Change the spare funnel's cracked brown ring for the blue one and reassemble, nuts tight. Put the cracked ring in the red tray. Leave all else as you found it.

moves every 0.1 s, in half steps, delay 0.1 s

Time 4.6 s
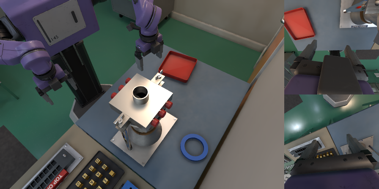C557 R412653351500600500576500565094e332573345 L499650387500600500424500435094e474557457

hold
R500492500500496500500 L497492503500504500500
R501478499500490500493 L492480508500510500493
R504456496500480500500 L484460516500520500500
R506438494500468500495 L479442524500532500490
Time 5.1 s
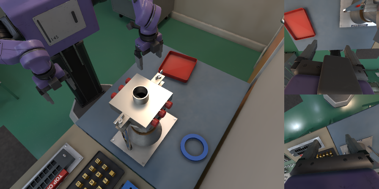C557 R412653351500600500575500566087e332572345 L498649387500600500423500437092e473556458

R507424493500460500500 L473430530500540500500
R507420493500454500495e492498506 L472426531500546500495
R507418493500452500500e494498503 L470426530500548500500
R507420493500450500495e497498503 L470428530500550500495
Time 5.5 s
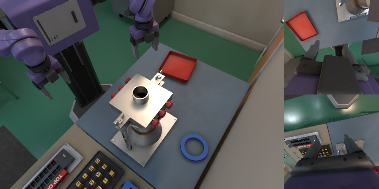C557 R413641350500600500559500581077e330571346 L494638391500600500411500455077e472553466

R507422493500450500500e501494504 L472428528500550500500
R507424493500450500495e503494506 L472428528501550501495e510500555
R507422493499452501500e506492506 L472428531501550501500e525510557
R507422493499452501495 L472426531501548501495e540520557
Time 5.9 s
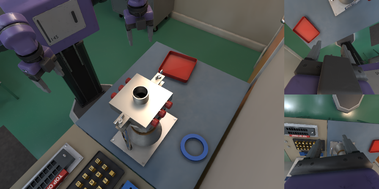C557 R414628349500600500535500594067e330571347 L490627396500600499402500480067e472552475

R508420492500452500500 L472426531501548499500e548526554
R508418492500452500500 L472424531501548499500e551532548
R507422493500456500500 L475428528500542500500e547530538
R506434494500466500500 L477438525500534500500e540528528
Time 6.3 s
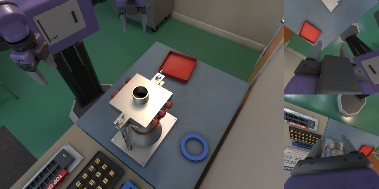C557 R415616347500600500510500599062e331570348 L485615401500600500400500506062e478555483

R504454496500476500500 L484456518500524500500e528520517
R503474497500488500497 L490476510500514500497e516512507
R501488499500494500497 Le507506501
hold
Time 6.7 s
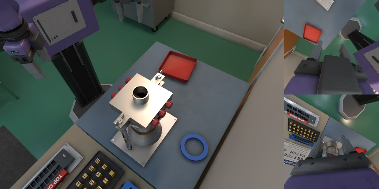C557 R416609347500600500497500600059e333568349 L483609403500600499402500519059e483559487

hold
hold
R500500500
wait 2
B502500500
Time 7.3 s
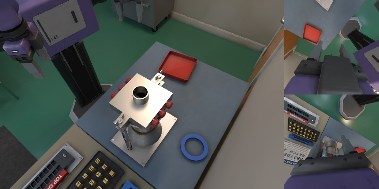C557 R416608347500600500497500600059e333568349 L483609403500600499402500520059e484559487

B511500500
B526500500
B541500500
B550500500
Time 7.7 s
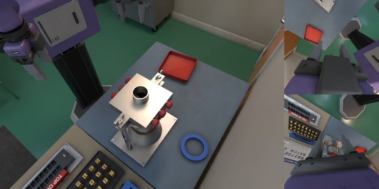C557 R419608343501600499497501600059e336568345 L486608400501600499402501520059e487559484

B552500500
B546500500
B532500499
B515500499
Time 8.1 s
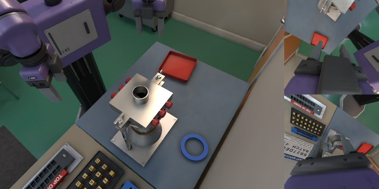C557 R435609325500600501497499600059e350568329 L501609381500600500402500520059e500559468

hold
hold
hold
hold
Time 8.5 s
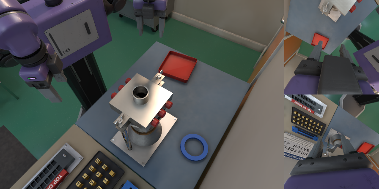C557 R434608325500600500497500600059e352568327 L501608381500600499402500520059e503559465

hold
hold
hold
hold
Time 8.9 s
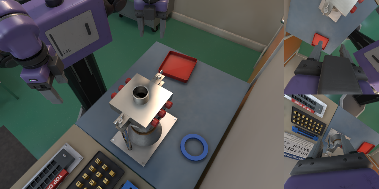C557 R435609324500600500497500600059e352568327 L501609381500600500402500520059e503559465

hold
hold
R518500493500492500500 L503500492500502500500
R534500489500484500497 L503500483500506500500e513508482
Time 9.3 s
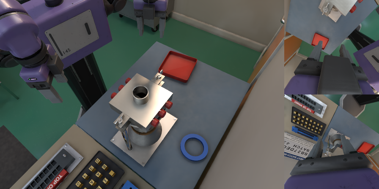C557 R435608325500600500497500600059e352568327 L501609381500600499402500520059e503559465

R558498482500472500500 L506500469500512500500e523514466
R576498475500460500500 L510500456500516500496e530520453
R589498470500452500500 L513502445500522500500e526518443
R592500468500448500496 L514502438500524500497
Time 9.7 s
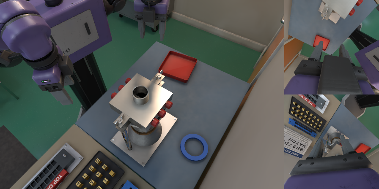C557 R443608322500600500482500598056e359568325 L502608376500600500403500526055e505561461

R591500469500448500500 L513504436500528500500
R588500472499448499500 L511506435500528500500
R586502473500446497500 L511514438500530500500
R586508473499446499496 L513522439500530500495
